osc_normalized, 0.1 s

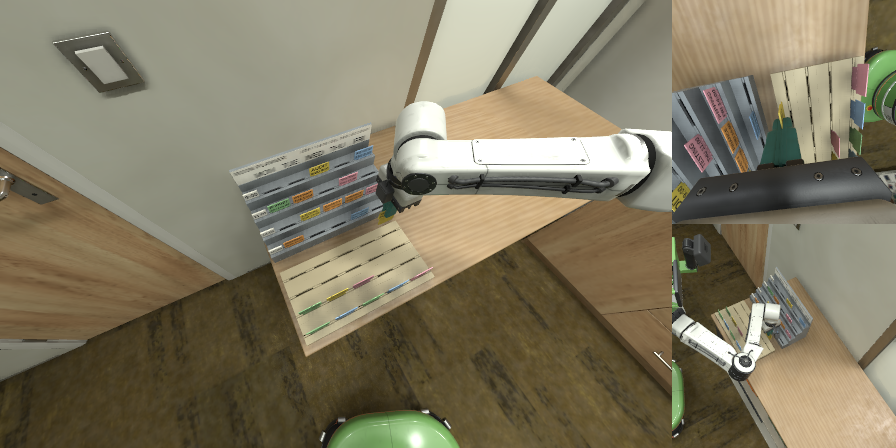R 782 38 128, 0 0 -100, -93 -37 0, 1. Base. Head -4 62. Camera 506 190 595, 47 -4 -88, -8 -100 0

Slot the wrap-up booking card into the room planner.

[0.117, -0.011, -0.048, 0.000, 0.000, 0.000, 1.00, 0.000, 0.000, 0.000, 0.000, 0.000]
